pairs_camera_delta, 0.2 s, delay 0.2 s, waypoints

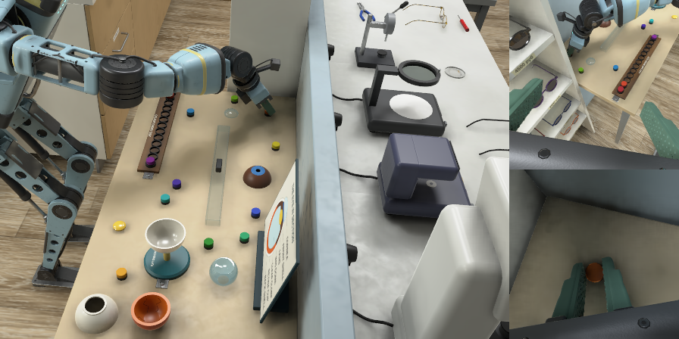R 39 -175 1532, 43 47 77, 43 64 -63, 20. L -254 -602 1499, 41 91 -8, -91 40 -14, 110. Base. Camera 1781, 7 -74 -67

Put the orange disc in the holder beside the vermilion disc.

R: position x=-8 y=-23 z=-21 grip=-8 | base forward=+0 left=+0 turn_left=+0.0
